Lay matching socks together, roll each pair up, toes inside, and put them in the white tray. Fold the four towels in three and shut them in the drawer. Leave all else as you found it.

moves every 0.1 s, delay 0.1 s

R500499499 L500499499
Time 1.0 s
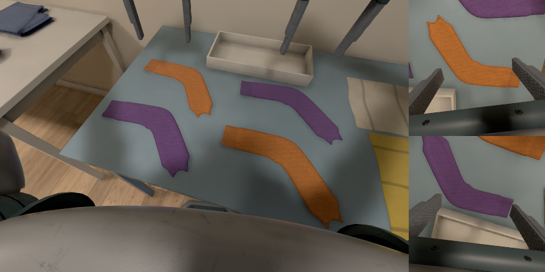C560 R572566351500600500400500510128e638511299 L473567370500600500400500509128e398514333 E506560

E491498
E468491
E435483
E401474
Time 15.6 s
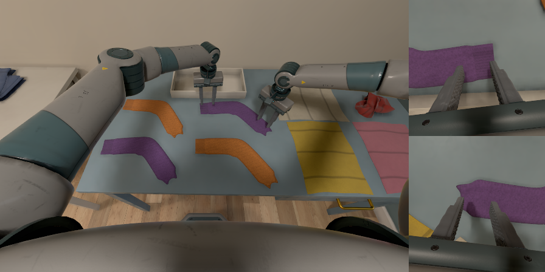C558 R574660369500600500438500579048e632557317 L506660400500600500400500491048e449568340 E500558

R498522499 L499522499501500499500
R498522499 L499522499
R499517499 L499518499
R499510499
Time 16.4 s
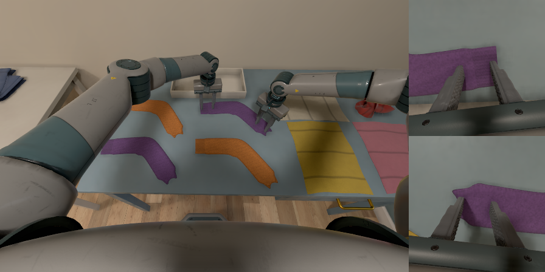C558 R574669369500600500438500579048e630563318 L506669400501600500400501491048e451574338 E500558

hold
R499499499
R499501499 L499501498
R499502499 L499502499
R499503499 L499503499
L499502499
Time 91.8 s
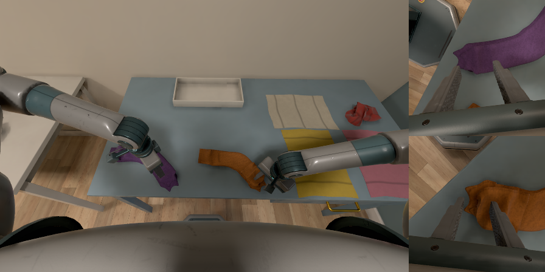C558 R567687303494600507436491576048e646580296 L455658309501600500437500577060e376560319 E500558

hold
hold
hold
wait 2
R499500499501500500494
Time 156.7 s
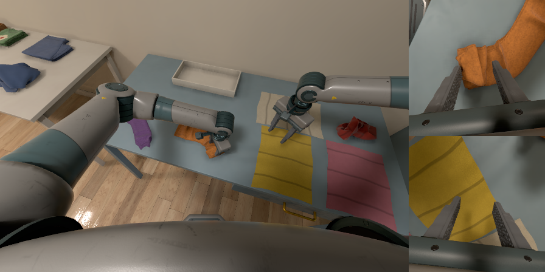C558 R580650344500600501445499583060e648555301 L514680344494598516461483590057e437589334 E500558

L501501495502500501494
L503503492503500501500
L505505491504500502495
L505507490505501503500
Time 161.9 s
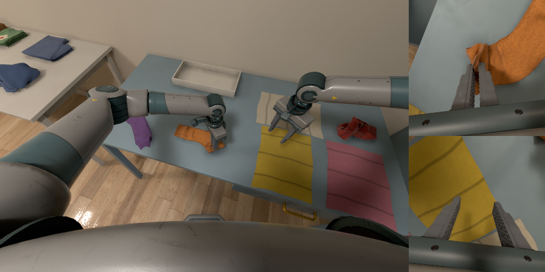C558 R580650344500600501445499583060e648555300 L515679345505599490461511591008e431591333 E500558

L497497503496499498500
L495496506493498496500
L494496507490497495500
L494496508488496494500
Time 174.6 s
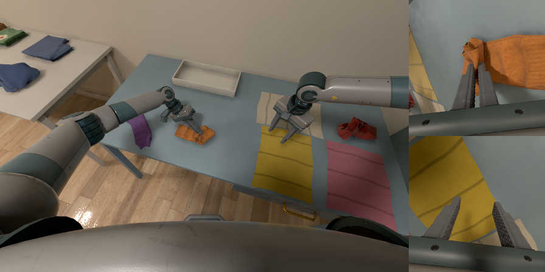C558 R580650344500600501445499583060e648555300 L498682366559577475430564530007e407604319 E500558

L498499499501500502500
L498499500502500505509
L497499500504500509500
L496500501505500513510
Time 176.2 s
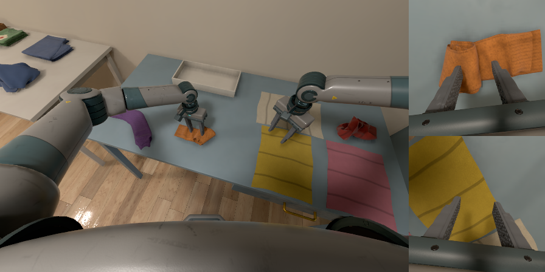C558 R580650344500600501445499583060e648555300 L492681369508600496408509539055e416589330 E500558

L504486497506500513500
L508488495506500513500
L511490494505500512500
L512492493504500511500
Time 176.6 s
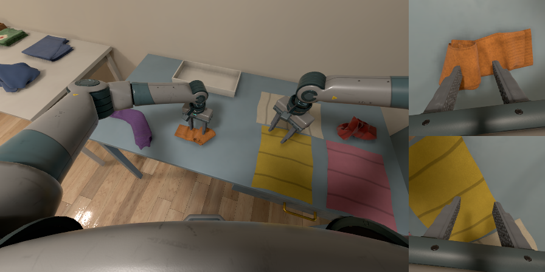C558 R580650344500600501445499583060e648555300 L494677368495600502408495539058e421586333 E500558

L510493494503500509500
L508494495503500507500
hold
hold
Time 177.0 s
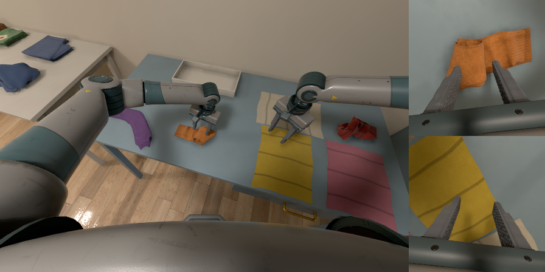C558 R580650344500600501445499583060e648555300 L497675366485599506409484538058e430584335 E500558

hold
hold
L502500498500500500503
L506501496500501501505
L511503495501502502500
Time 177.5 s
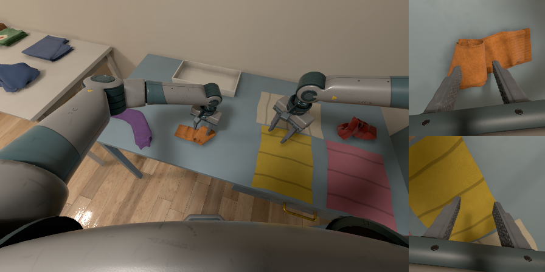C558 R580650344500600501445499583060e648555300 L498675366484599506409483538061e431584335 E500558

L514505493501503502503
L516506493502503503500e524501501
L516507493502503503505e524502500
L514509494502504503500
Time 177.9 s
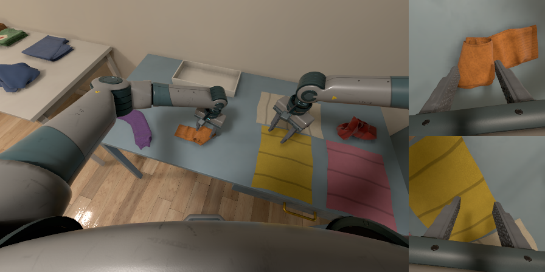C558 R580650344500600501445499583060e648555300 L502677364482598508411480540066e436585335 E500558

L511512495502504503500
L506516496502503503500
L502517498
L501516498501500502500
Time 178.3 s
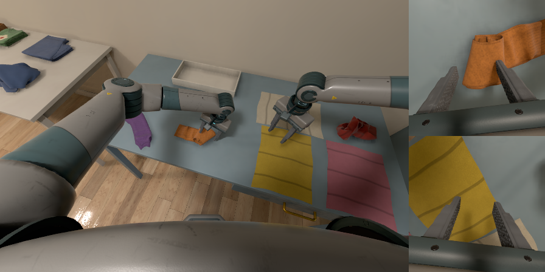C558 R580650344500600501445499583060e648555300 L507681363479597511413476544071e443587335 E500558

L499513499
hold
L499503499
hold
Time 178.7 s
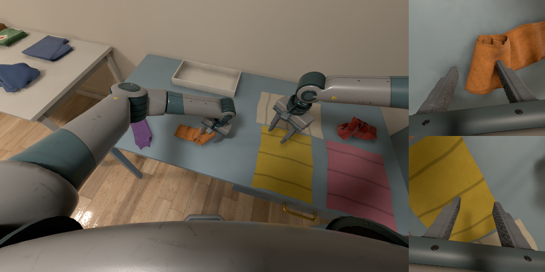C558 R580650344500600501445499583060e648555300 L507686363477597511414474543071e446590334 E500558

hold
hold
L499499499500500500492
L498499500501500501500
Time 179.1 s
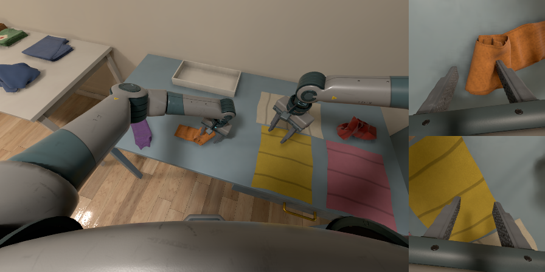C558 R580650344500600501445499583060e648555301 L507686363477597511414474543067e446590334 E500558

L496499501502501502492
L495499502503501504500
L494499502503500504492
L493499502503500504500
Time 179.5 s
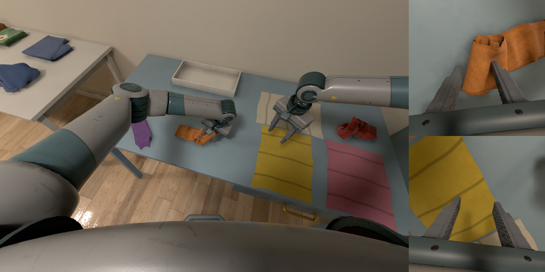C558 R580650344500600501445499583060e648555301 L506686364474596514415470543047e447590334 E500558

L493499502502500504491
L493500502502500504500
L494500502502500503492
L494500502
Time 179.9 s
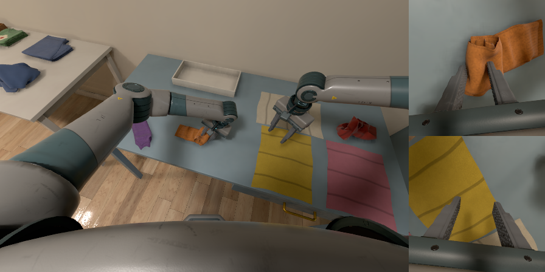C558 R580650344500600501445499583060e648555301 L504686365469594516416465542030e448590334 E500558

L494500501501500501492
L494500501
L494500501500500501491
L494501502
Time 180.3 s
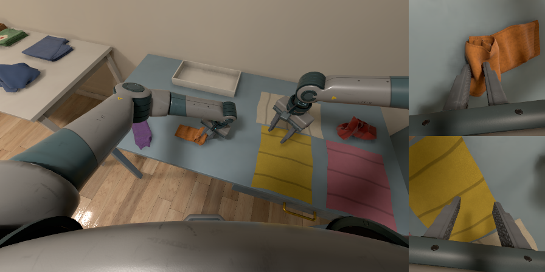C558 R580650344500600501445499583060e648555301 L503686365468593517417464542017e448589334 E500558

L494501501500500501492
L495501500500500501492
L497500500500500500494
L498500499500500500494
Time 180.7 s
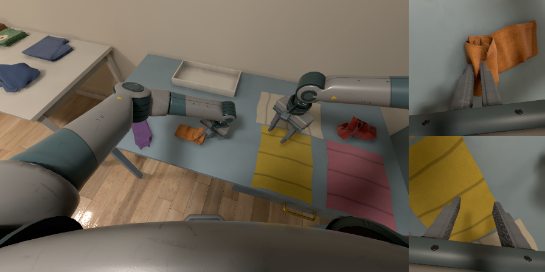C558 R580650344500600501445499583060e648555301 L501686366467593517417463542012e448589334 E500558

L498501499500500500494
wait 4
L499499499499500498500
L499499499498499495500
L499497499496498491500
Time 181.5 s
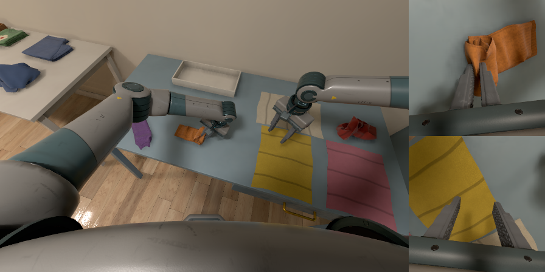C558 R580650344500600501445499583060e648555301 L501685366467593517417463542011e448589334 E500558

L499496499494498488500
L498493499493498487500
L498492499493498486500
L497491499493497486500
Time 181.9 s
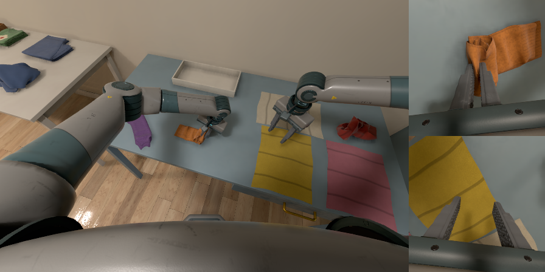C558 R580650344500600501445499583060e648555301 L501684366477597511413474542011e441589334 E500558

L496490499493497486500
L494489500494496486500
L493489501494496486500
L491489501495496487500
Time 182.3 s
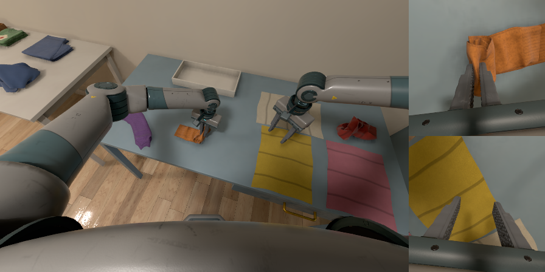C558 R580650344500600501445499583060e648555300 L501681366493600503409492540011e430589333 E500558

L491490501495497488500
L492491501496497491500
L494493500497498493500
L496495500
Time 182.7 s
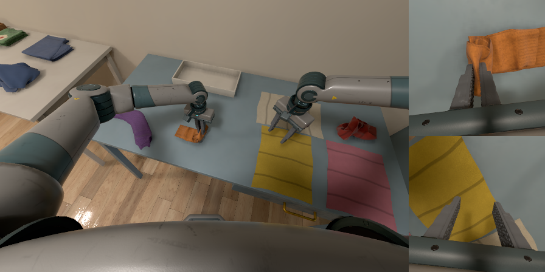C558 R580650344500600501445499583060e648555300 L498678367506600498407507537011e420589331 E500558

hold
hold
hold
hold
hold
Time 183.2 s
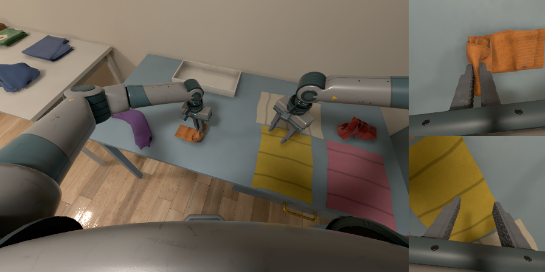C558 R580650344500600501445499583060e648555300 L497677367509600497407510536011e417589331 E500558

L497498499499499497500
L495497500498498494500
L492495500497497491500
L490495501496497488500e477503492
L488495501495496486500
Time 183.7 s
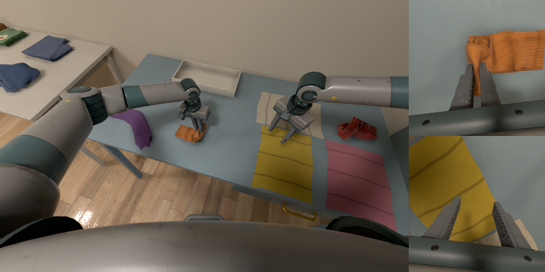C558 R580650344500600501445499583060e648555300 L496677367514599495407515534011e414590329 E500558

L488495502494496484500
L488496501494496484500
L488497501495496484500
L488499501496496484500
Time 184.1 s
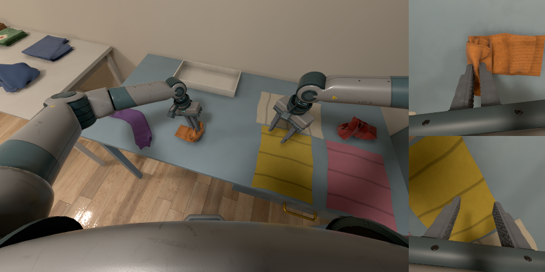C558 R580650344500600501445499583060e648555300 L493675368531595490410532529011e405591325 E500558

L487501501496497485500
L488503502496497485500
L489504501496497485500
L490505501496497485500
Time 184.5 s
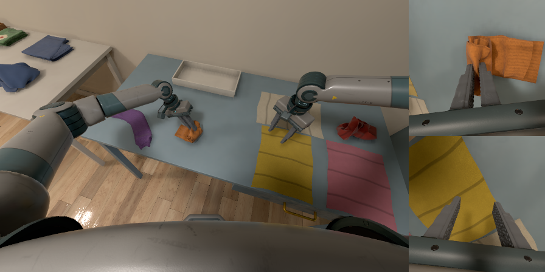C558 R581650344500600501445499583060e649555300 L489675369547587487416549523010e398596319 E500558

L491506500496497485500
L492507500496497486500
L493509499497498488500
L495508499498498490500
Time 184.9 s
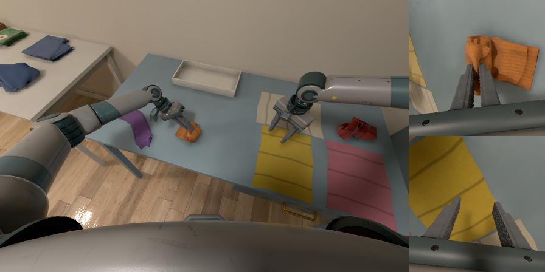C558 R581650344500600501445499583060e649555300 L486678369561577485425563518010e395602314 E500558

L497507499498499492500
L499505499499499495500
hold
hold
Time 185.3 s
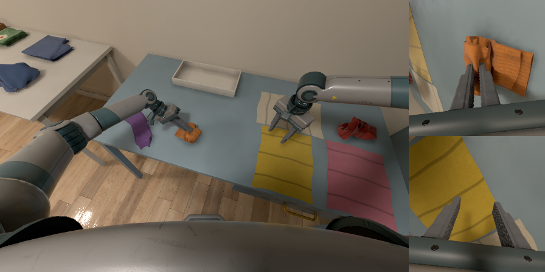C558 R581650344500600501445499583060e649555300 L485680369569570484431571515010e395606311 E500558

hold
hold
hold
L499499499501500503505
L498499499502500506510
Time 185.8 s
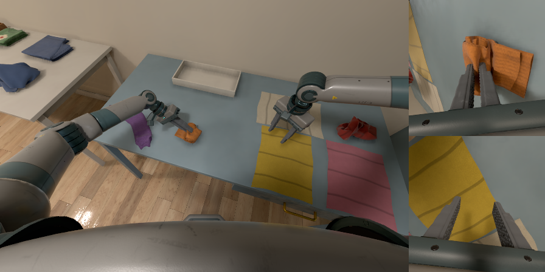C558 R581650344500600501445499583060e649555300 L485681369569570484431571515010e395607311 E500558

L497499499503500511505
L496499500503500514507e501481514
L496499500504500516500
L495500501504501517510
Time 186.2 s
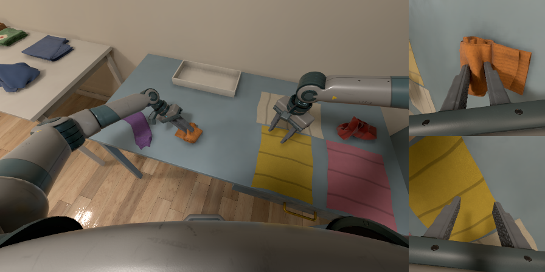C558 R581650344500600501445499583060e649555300 L484681369560579486423562517027e394603313 E500558

L494501500504501518500
L494501501504501518509
L493502500504500518500
L492502500504500517509
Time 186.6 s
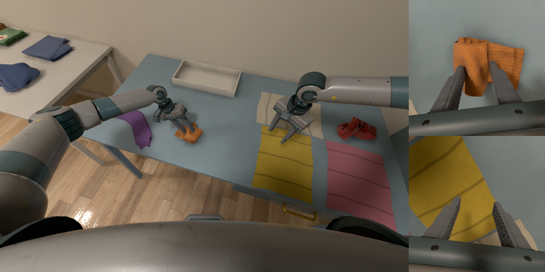C558 R580650344500600501445499583060e648555300 L482682370543590490413544520046e395597318 E500558

L492502501505500517500
L492501501504500517500
L493496501504500517500
L494491501504500517503
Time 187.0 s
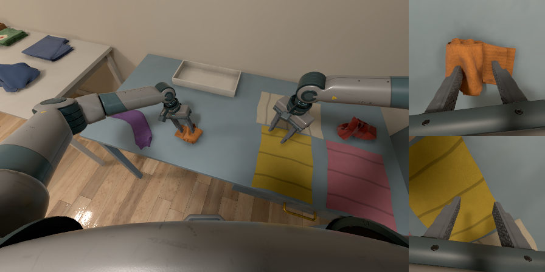C558 R581650344500600501445499583060e648555300 L480683370524597494406525522055e399593322 E500558

L495486500504500517500
L498484499504500516500
L501484498504500516500e525483517
L506486498504500516500
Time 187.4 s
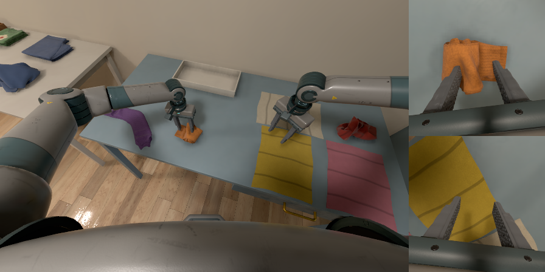C558 R580650344500600501445499583060e648555300 L478679371506600499403506522058e405588327 E500558

L510489497504500515500
L513490496503500514500
L512492496502500511500
L509493496502500508500
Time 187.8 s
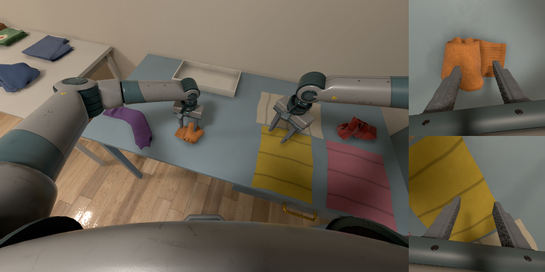C558 R580650344500600501445499583060e648555300 L482675370489599503403488522058e414584332 E500558

L505496497501500505500
hold
hold
L499499499
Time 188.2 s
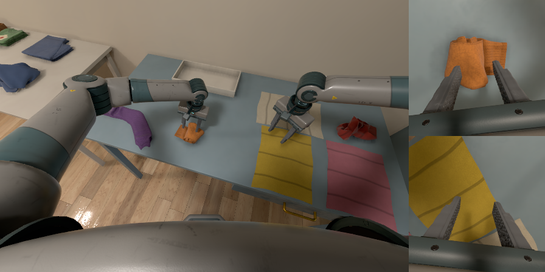C558 R580650344500600501445499583060e648555300 L484674369483598504404482522058e420583334 E500558

hold
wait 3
L502500498500501500503
L506501497501503501504
L512503495501505502500
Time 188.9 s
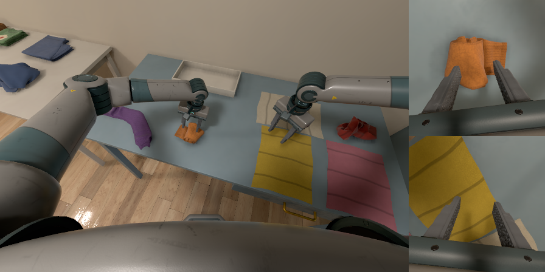C558 R580650344500600501445499583060e648555300 L484674369483598504404482522061e421583334 E500558

L516505493501506503500
L519506493501507503500
L519508493502508503504
L516510494502509504500
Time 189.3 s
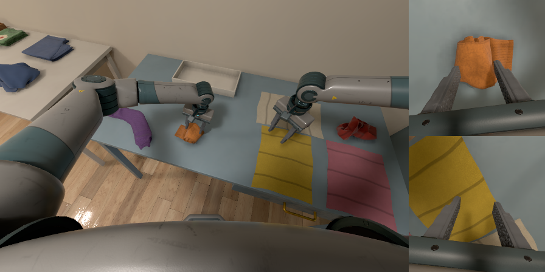C558 R580650344500600501445499583060e648555300 L489675368480598506406479528062e426584335 E500558

L512513495502509505500
L507517497502507505500
L503519498502504505500
L500517499502502504500
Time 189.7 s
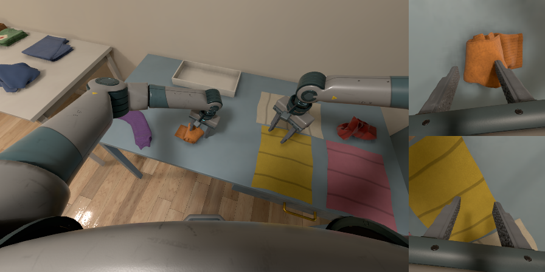C558 R580650344500600501445499583060e648555300 L494680367476597510411474536066e434586335 E500558

L499513499502501503500e513506498
L499508499e508502499
hold
hold
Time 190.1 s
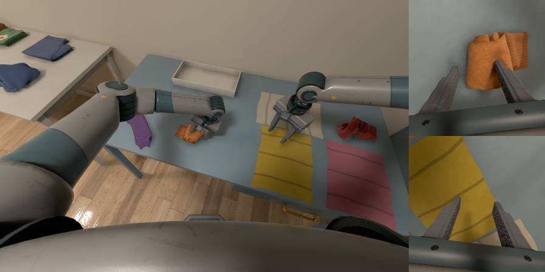C558 R580650344500600501445499583060e648555300 L494686366472595512413469538067e438589334 E500558

hold
L499499499500499500492
L498499500501499501500
L496499500501499503489
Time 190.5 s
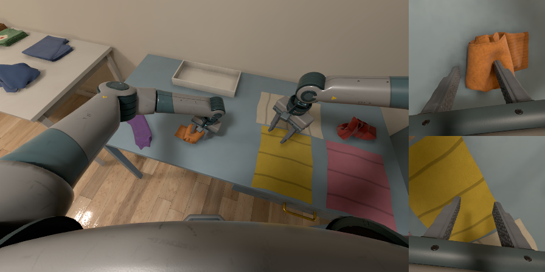C558 R580650344500600501445499583060e648555301 L494686367472595512412469537059e438589334 E500558

L495500500502500504500
L495500501502500505493
L494500501502500505500
L494499501502500505492
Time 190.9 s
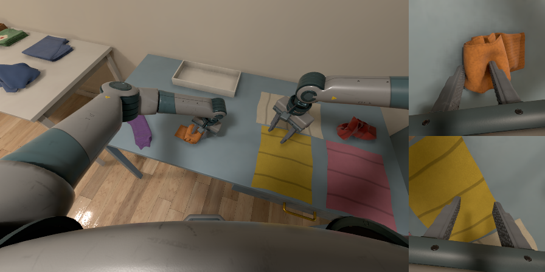C558 R580650344500600501445499583060e648555301 L493686367467593514414464536045e440589334 E500558

L494499501502500504500
L495500501502500503493
L495501501
L495501501501500500492
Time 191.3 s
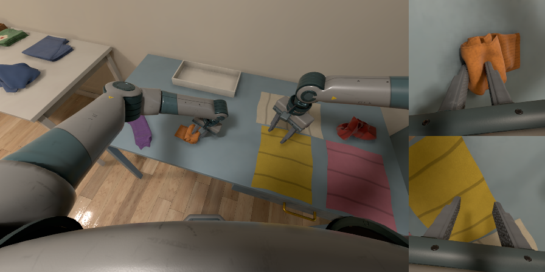C558 R580651344500600501445499583060e648555301 L491686368463591516416460535031e442589334 E500558

L495501501500500500500
L494500500500500500492
L494501501
L494501500500500500491
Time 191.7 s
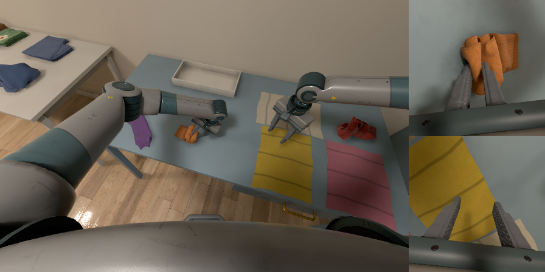C558 R580650344500600501445499583060e648555301 L490686368462591516416459535019e441589334 E500558

L496500500500500500491
L497500500500500500492
L498500500500500500492
L498501499500500499492
